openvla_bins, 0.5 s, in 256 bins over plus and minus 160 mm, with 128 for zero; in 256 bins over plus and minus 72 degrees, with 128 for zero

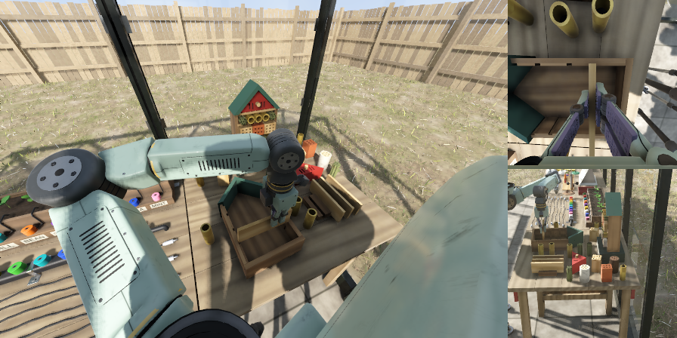R 66 145 506, 3 74 67, 43 60 -68, 8. Base. Camera 562, 0 -76 -65

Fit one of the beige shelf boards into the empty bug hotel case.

128 135 133 130 130 126 12 128 128 128
